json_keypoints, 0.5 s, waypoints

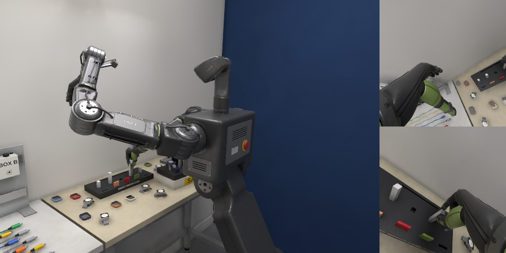R 576 -13 92, 20 -3 -98, 98 -5 20, 2, tips 15 34 125, 16 58 125, 6 45 63, -10 43 56, -22 42 50. L 498 291 462, 0 0 -100, -100 0 0, 96, tips 15 12 123, 21 -106 124, 4 -106 125, -13 -107 122, -28 -104 102. Base. Camera -532 947 657, 58 -78 -23, -80 -60 3
{"right": {"points": [551.5, -9.7, 209.2, 565.0, -12.6, 89.4, 586.8, -13.7, 94.0], "thumb": [15.3, 33.8, 124.5], "index": [15.8, 57.5, 125.4], "middle": [6.5, 44.7, 63.2], "ring": [-10.3, 42.9, 55.5], "little": [-22.0, 41.6, 50.4]}, "left": {"points": [498.5, 291.1, 581.7, 440.1, 290.6, 461.9, 556.1, 290.7, 461.5], "thumb": [15.1, 12.0, 123.1], "index": [21.1, -105.6, 124.2], "middle": [4.0, -106.2, 125.3], "ring": [-12.5, -106.9, 121.5], "little": [-28.1, -104.4, 102.2]}, "base": [0.0, 0.0, 0.000]}

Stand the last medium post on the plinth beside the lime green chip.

{"right": {"points": [551.0, -9.8, 196.7, 565.3, -12.7, 77.2, 585.4, -13.8, 81.3], "thumb": [16.8, 49.5, 119.1], "index": [18.7, 42.5, 119.8], "middle": [6.4, 44.7, 63.2], "ring": [-10.5, 43.2, 55.2], "little": [-21.3, 40.7, 51.1]}, "left": {"points": [498.6, 290.4, 581.8, 440.3, 290.0, 461.9, 556.3, 290.1, 461.7]}, "base": [0.0, -0.1, 0.000]}
